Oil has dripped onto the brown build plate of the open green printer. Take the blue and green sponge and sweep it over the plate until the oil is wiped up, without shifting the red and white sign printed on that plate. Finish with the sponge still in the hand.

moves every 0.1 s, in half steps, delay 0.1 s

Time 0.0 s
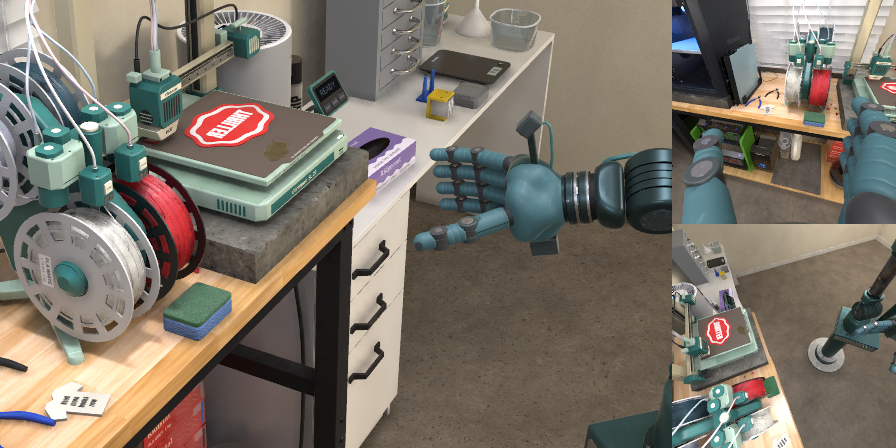C530 R533658536405523522522499597126t500424645i535574647m512574647r488574647l465574647

hold
Ri500503499l500503499
Ri500511495l500511495
Ri500517491l500517491
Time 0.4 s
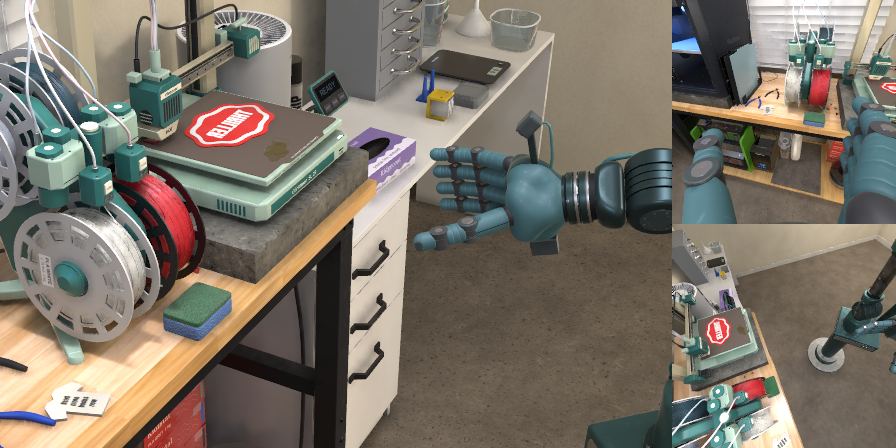C530 R533658536405523522522499597126t500424645i535575646m512574647r488574647l465575646

Ri500519489l500519489
Ri500517489l500517489
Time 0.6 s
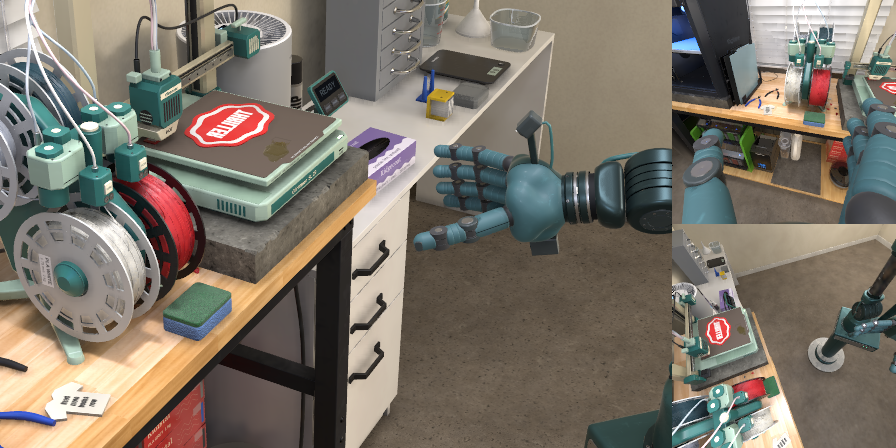C530 R533658536405523522522499597126t500424645i535588639m512574647r488574647l465588639

Ri500512491l500512491
Ri500509493l500509493
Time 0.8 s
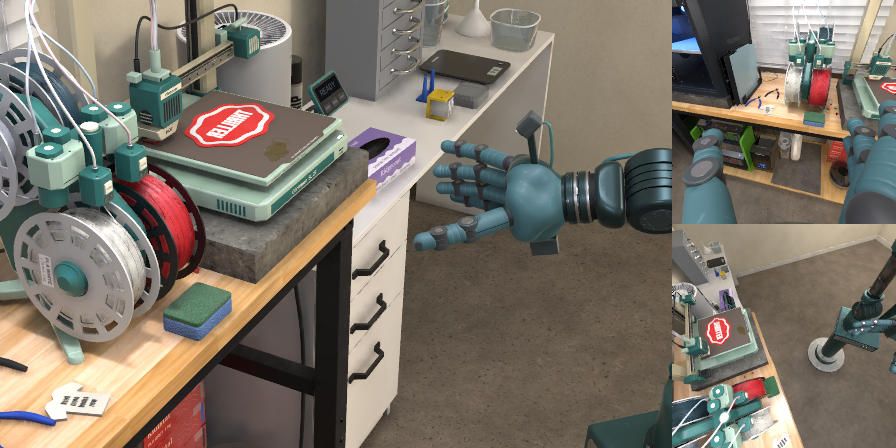C530 R533658536405523522522499597126t500424644i535596635m512574647r488574647l465596635

hold
hold
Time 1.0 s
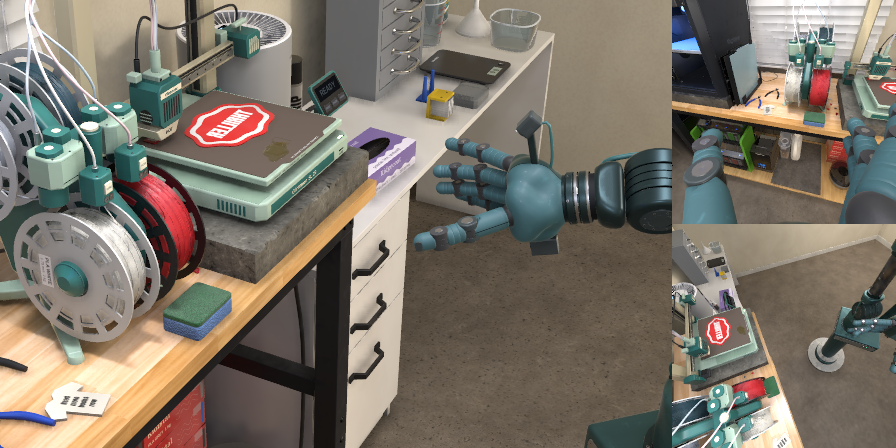C530 R533658536405523522522499597126t500424644i535601630m512574647r488574647l465601630

R488510509499502497500
R466526524499504493500
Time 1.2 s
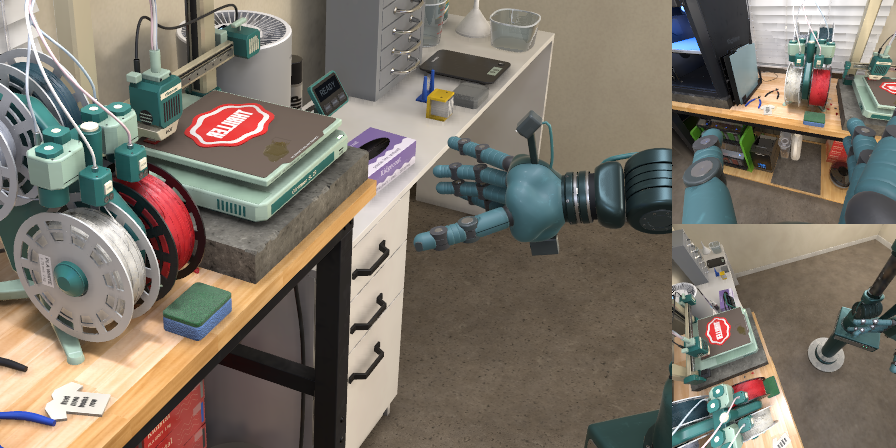C530 R533658536405524522522499597126t500424644i535603629m512574647r488574647l465603629

R447542537499506490500
R434552548500508488500
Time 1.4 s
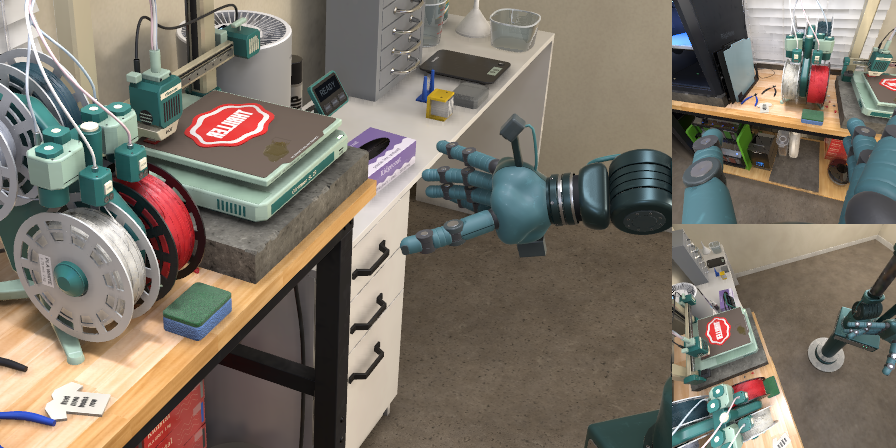C530 R528661539407527524524498597126t500424644i535603629m512574647r488574647l465603629

R428558551501508487500
R424560554500508484500
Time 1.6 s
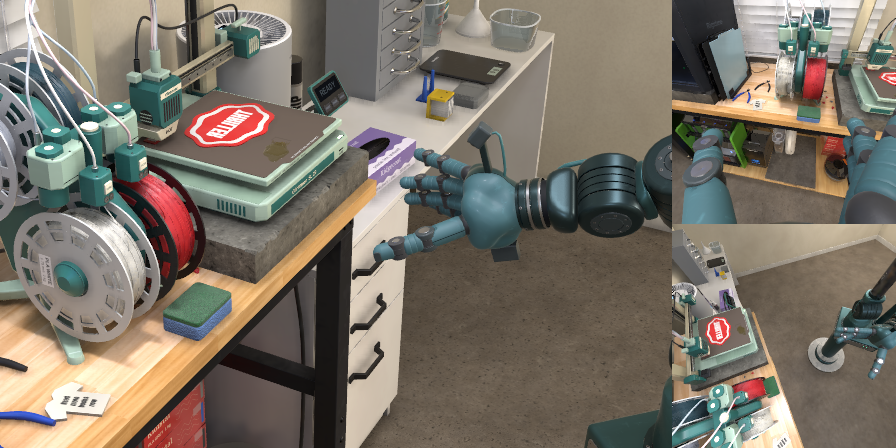C530 R519669546409532527528497596126t500424644i535603629m512574647r488574647l465603629

R424558554500508484500
R424560554500508484500
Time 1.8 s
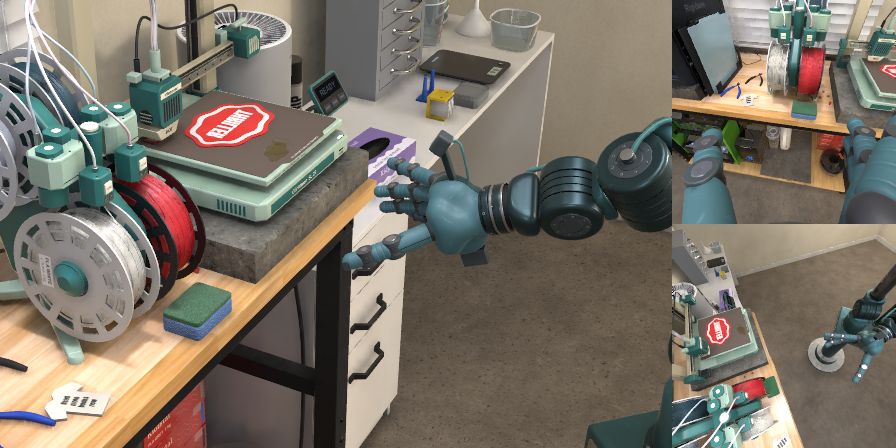C530 R513674551412536529530495595126t500424644i535603629m512574647r488574647l465603629

R423562555499510486500
R424560554499510486500
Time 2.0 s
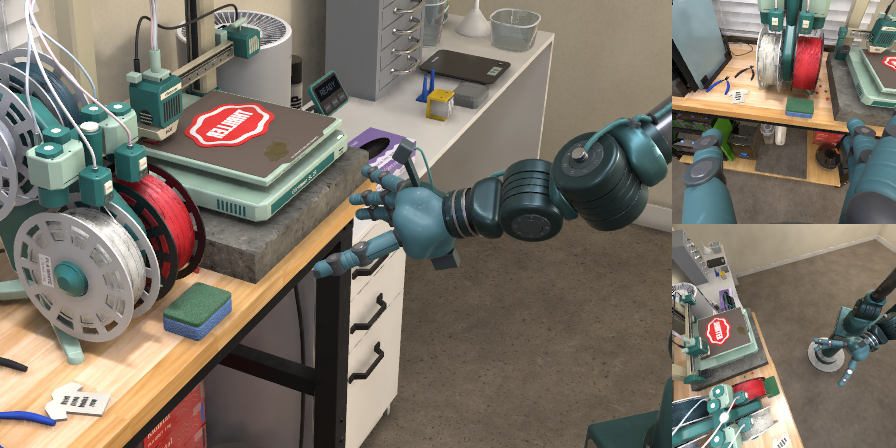C530 R505680556415541532533494594126t500424644i535603629m512574647r488574647l465603629

R422560553500508484500
R421560554500508484500
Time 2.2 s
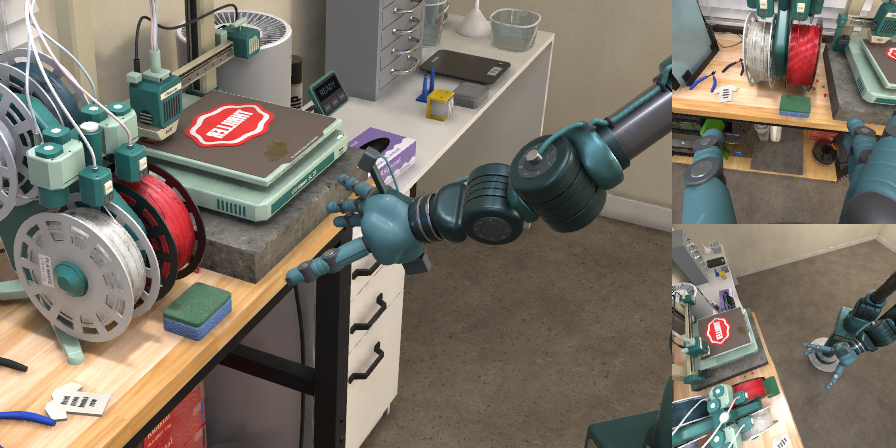C530 R494688563419547536536492593126t500424644i535603629m512574647r488574647l465603629

R423560555499510486500
R424560554499510486500
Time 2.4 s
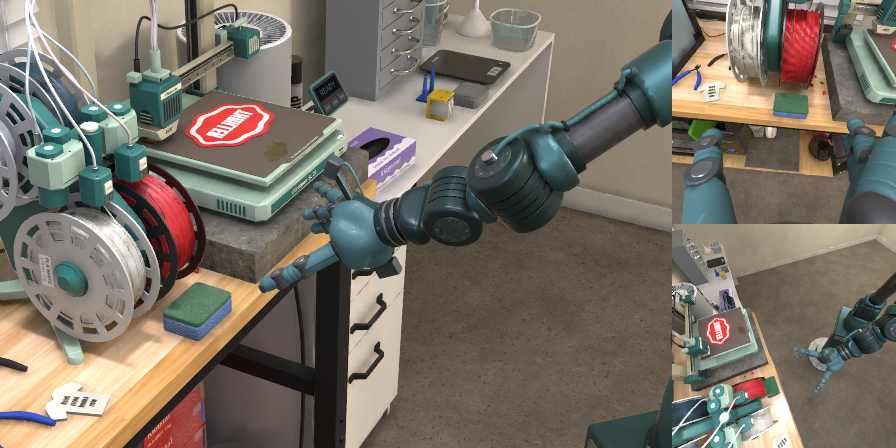C530 R488693568422551537538490592126t500424644i535603629m512574647r488574647l465603629

R428558551499508486500
R428558551501508487500
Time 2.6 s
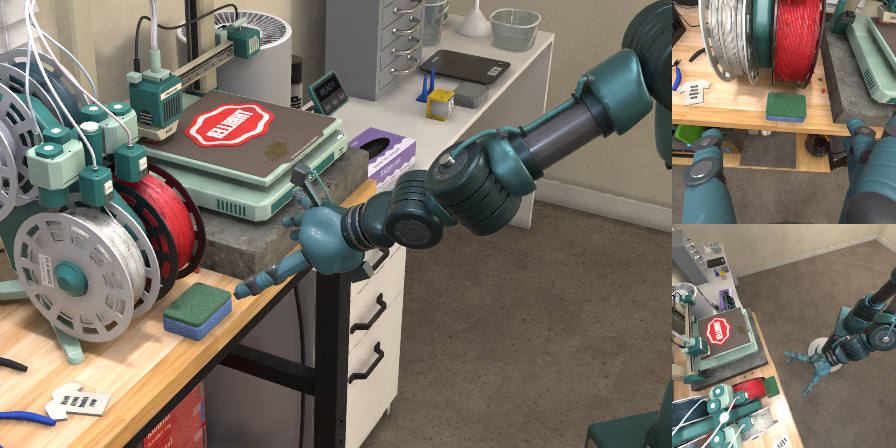C530 R478701575428556540541488590126t500424644i535603629m512574647r488574647l465603629

R435550546500508488500
R450538536500506491500
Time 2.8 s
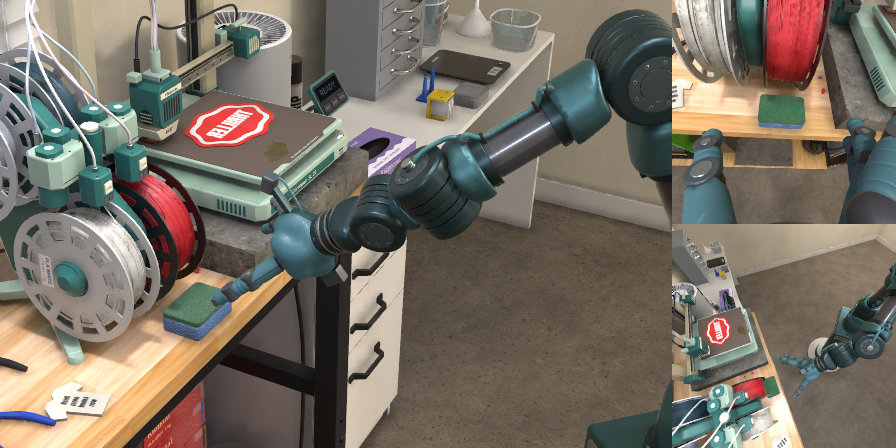C530 R471707580432559542543486589126t500424644i535603629m512574647r488574647l465603629

R468524524500504496500
R488510509
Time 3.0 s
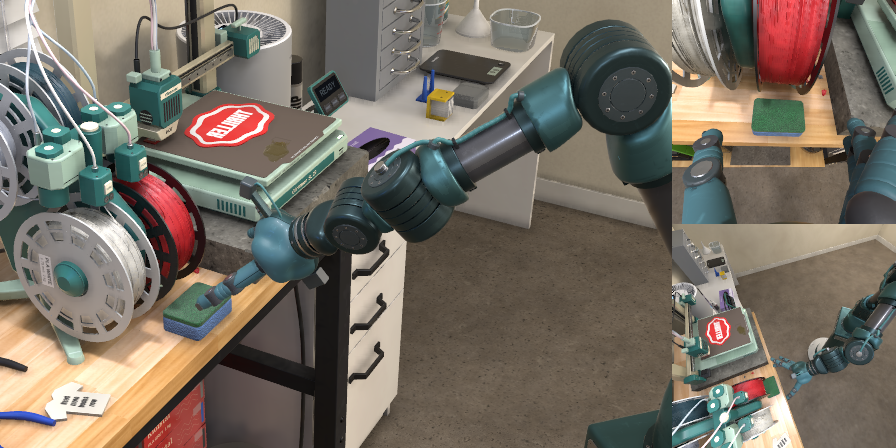C530 R468710583433561543544485589126t500424644i535603629m512574647r488574647l465603629

R497502501500500500500
hold
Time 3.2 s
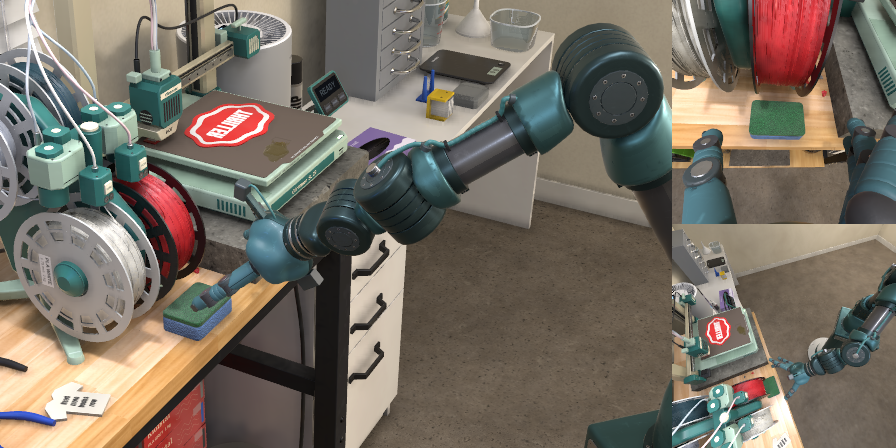C530 R467710583434561544544485588126t500424644i535603629m512574647r488574647l465603629

hold
R494510503t500504500m500496500r500496500
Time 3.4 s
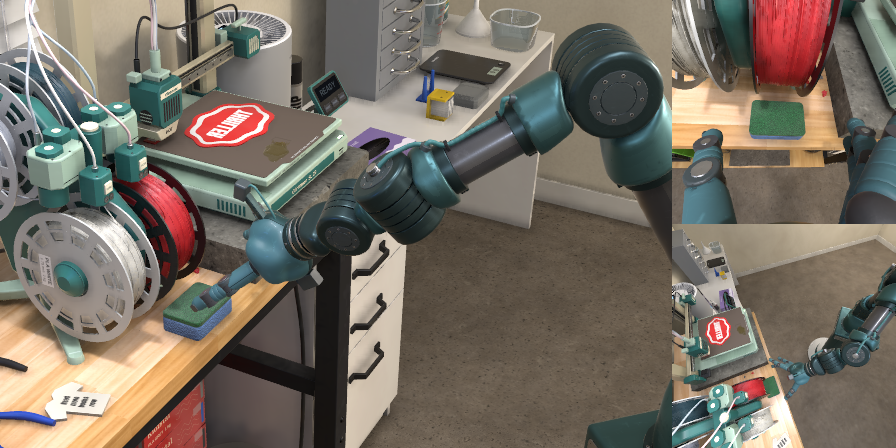C530 R467710583434561544544485588126t500424644i535603629m512574647r488574647l465603629

R481528510t500507500m500495500r500495500
R468546516t500505500
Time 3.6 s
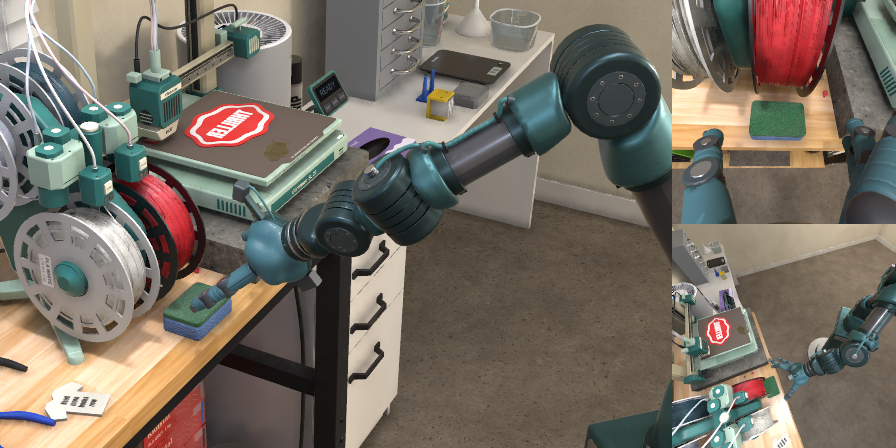C530 R466712584434561544544485588126t500426645i535603629m512571647r488571647l465603629

R460556521t500503500m500496500r500496500
R460556521t500503500m500496500r500496500
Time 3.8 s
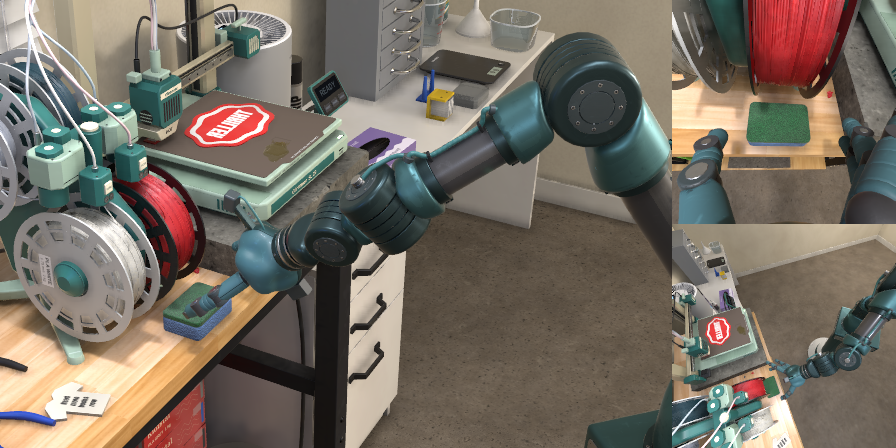C530 R462717586434561544544485588121t500430645i535603629m512569647r488569647l465603629

R467554518m500496500r500496500
R474544513500500500500t500503499
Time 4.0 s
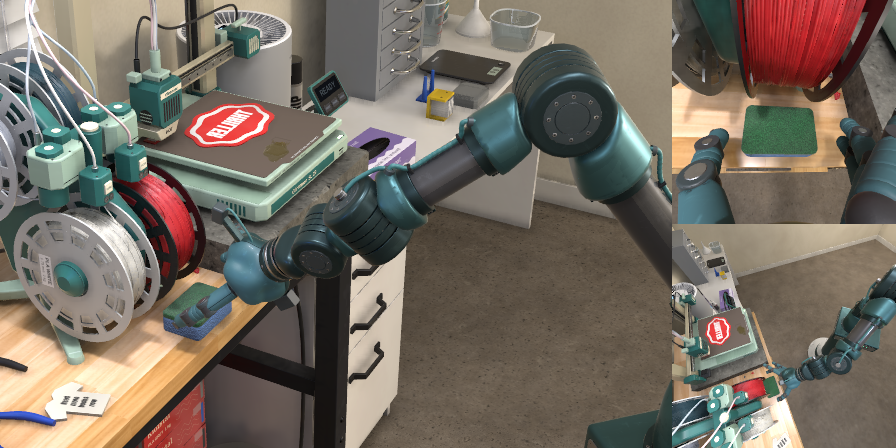C530 R458723588434561544544485588116t500431645i535603629m512566647r488566647l465603629

R481534510t500501500
R487520507t500511503i500497502m500491502r500491502l500497502
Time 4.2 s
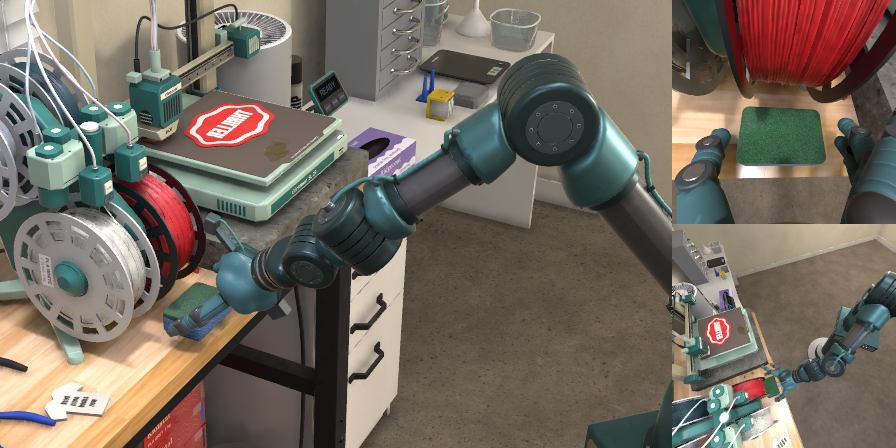C530 R456728589434561544544485588113t500433645i535603629m512564647r488564647l465603629

Rt500501500i500499500m500500499r500500499l500499500
R500502500t500506501i500499500m500496501r500496501l500499500
